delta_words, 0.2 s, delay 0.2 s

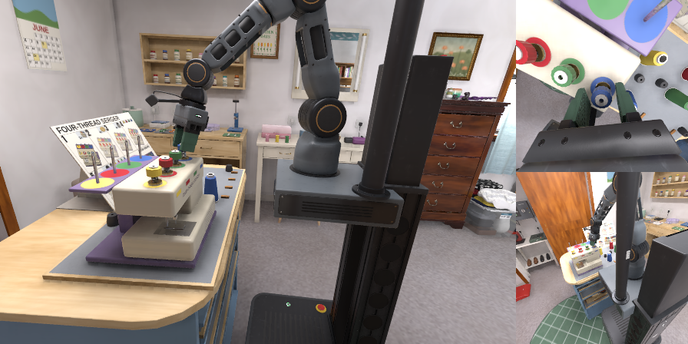R -196 164 666, -22 96 -17, -61 0 79, 42. Base. Camera 406, 2 33 94, 100 -5 0

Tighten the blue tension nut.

R left 1 down 2 near 2 tipaway 8 tipright 10
